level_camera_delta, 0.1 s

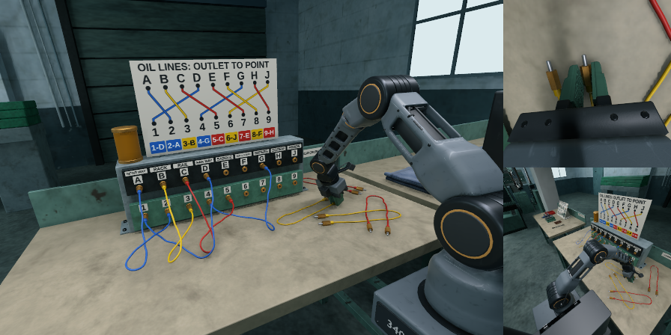R 302 432 893, 36 90 24, 55 0 -83, 15. Base. Camera 452, -2 30 95, 100 5 0

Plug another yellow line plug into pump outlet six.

R499489499500500500485 B500500500
